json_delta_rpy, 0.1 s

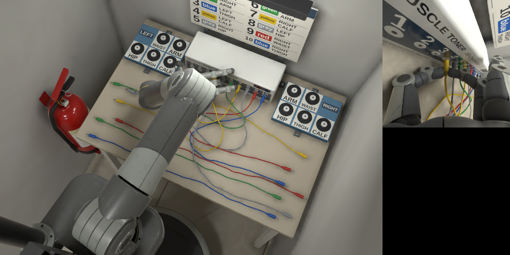R 711 74 41, 75 -46 -47, 7 -65 76, 4, tips 0 -15 156, 30 108 170, 0 12 159, -30 108 169. Base. Camera 61 -271 1470, 29 21 -93, 52 -85 -3

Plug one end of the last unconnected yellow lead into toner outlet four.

{"arm": {"position": {"x": 2.8, "y": 0.9, "z": -0.5}, "grip": 0.00, "ring": {"ring_x": 0.0, "ring_y": -2.6, "ring_z": 1.4}}}
